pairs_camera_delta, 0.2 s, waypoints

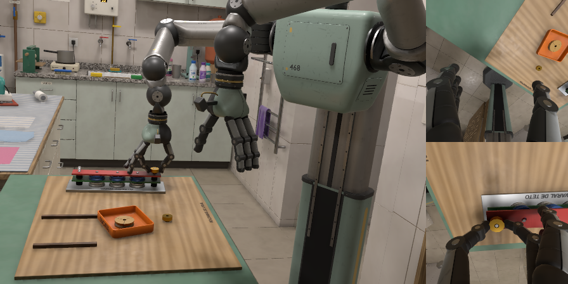R -185 82 1450, -9 97 24, -97 -3 -23, 21, tips 0 -21 145, 23 78 145, 0 19 146, -23 87 141. L 20 26 992, -8 97 24, -70 -23 67, 126, tips 0 76 145, 23 -74 147, 0 -74 147, -23 -74 147. Base. Camera 527, 9 -97 -24

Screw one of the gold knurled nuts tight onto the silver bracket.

R: position x=+1 y=-1 z=-1 rotation rx=+1.0 ry=-11.6 rz=-3.0 grip=-2 thumb thumb_x=+0 thumb_y=-1 thumb_z=+0 index index_x=+0 index_y=+0 index_z=+0 middle middle_x=+0 middle_y=+1 middle_z=+0 ring ring_x=+0 ring_y=+1 ring_z=+0 | L: position x=+0 y=+0 z=+0 rotation rx=+0.0 ry=+0.0 rz=+0.1 | base forward=+0 left=+0 turn_left=+0.0
